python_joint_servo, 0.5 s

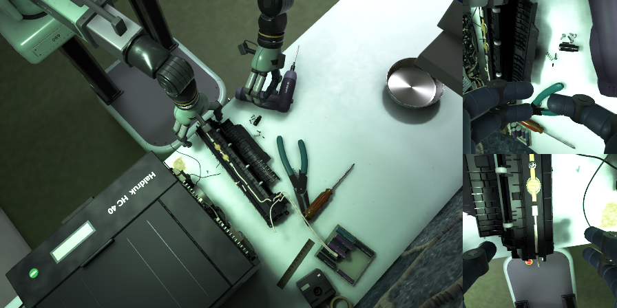R joints -9 83 76 -1 -78 107, 558 -93 872, 9 -1 -100, -13 -99 0, 89, tips 0 -54 146, 12 53 147, -12 53 147. L joints 1 83 93 32 -67 -92, 633 58 917, 30 -49 -82, -4 85 -52, 12, tips 0 15 129, 12 -14 130, -12 -14 130. Torso joints 666. Camera 942 -238 1765, -29 16 -94, 69 72 -9
right.servo_j([-0.160, 1.448, 0.076, -0.021, -1.361, 1.860])
right.gripper.move(0.089)
right.move_thumb(0.000, -0.054, 0.146)
right.move_index(0.012, 0.053, 0.147)
right.move_middle(-0.012, 0.053, 0.147)
left.servo_j([0.014, 1.456, 0.093, 0.562, -1.176, -1.607])
left.gripper.move(0.012)
left.move_thumb(0.000, 0.015, 0.129)
left.move_index(0.012, -0.014, 0.130)
left.move_middle(-0.012, -0.014, 0.130)
torso.move(0.666)

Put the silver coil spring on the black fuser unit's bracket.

right.gripper.move(0.090)
left.servo_j([-0.113, 1.398, 0.116, 0.427, -1.040, -1.877])
